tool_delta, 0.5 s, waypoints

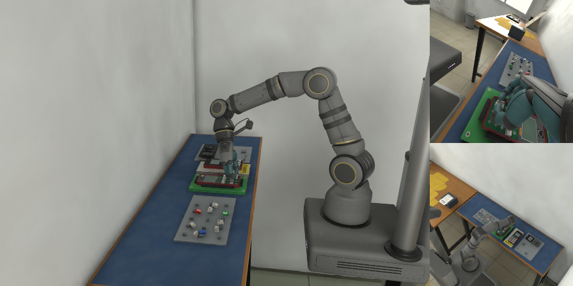R 63 497 1039, 33 94 3, -31 14 -94, 4, tips 15 26 91, 16 48 92, 6 37 58. Base. Camera 538, 0 35 94, 100 0 0

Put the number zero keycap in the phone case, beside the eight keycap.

R499492509499498484496t500502499i500497499m500500500
